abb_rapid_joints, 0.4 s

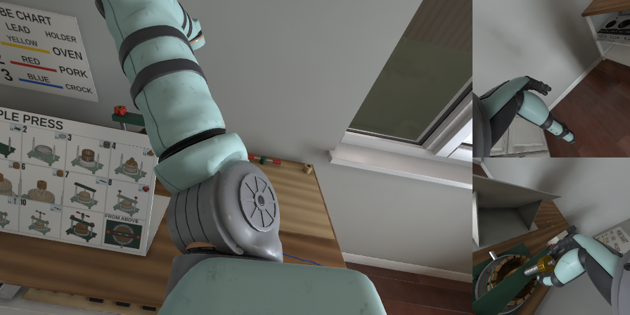R joints 137 63 116 75 -74 -101 -86, 341 -655 1064, 0 0 -100, 97 26 0, 35, tips 12 16 104, 18 62 105, 4 63 105. L joints -15 92 49 125 115 -93 61, 395 396 1072, 0 0 -100, -100 0 0, 81, tips 13 10 103, 18 -89 104, 3 -89 105. Torso joints 211. Base. Head -85 38. Camera 86 -87 1345, -3 -78 -62, -98 -9 16
T_ROB_R: MoveAbsJ [137.0,63.0,115.9,75.4,-74.3,-101.1,-85.6], vmax, fine, tool0;
T_ROB_R: g_MoveTo 34.6;
T_ROB_R: Set_thumb [12.5,15.6,104.0];
T_ROB_R: Set_index [18.2,62.4,105.0];
T_ROB_R: Set_middle [3.6,63.1,105.3];
T_ROB_L: MoveAbsJ [-15.4,91.8,49.1,125.1,114.5,-92.6,61.5], vmax, fine, tool0;
T_ROB_L: g_MoveTo 80.6;
T_ROB_L: Set_thumb [12.7,10.3,103.3];
T_ROB_L: Set_index [17.8,-89.0,104.3];
T_ROB_L: Set_middle [3.5,-89.5,105.3];
Set_torso [210.7];
Set_base [0.0,0.0,0.0];
Set_head [-85.0,38.0];

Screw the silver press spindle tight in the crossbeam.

T_ROB_R: MoveAbsJ [136.6,65.5,117.6,70.7,-75.9,-105.4,-86.2], vmax, fine, tool0;
T_ROB_R: g_MoveTo 23.5;
T_ROB_R: Set_thumb [12.6,21.3,104.0];
T_ROB_R: Set_index [17.7,59.6,105.1];
T_ROB_R: Set_middle [3.6,54.3,105.3];
T_ROB_L: MoveAbsJ [-15.4,91.8,49.2,125.2,114.6,-92.7,61.6], vmax, fine, tool0;
Set_head [-84.9,38.0];
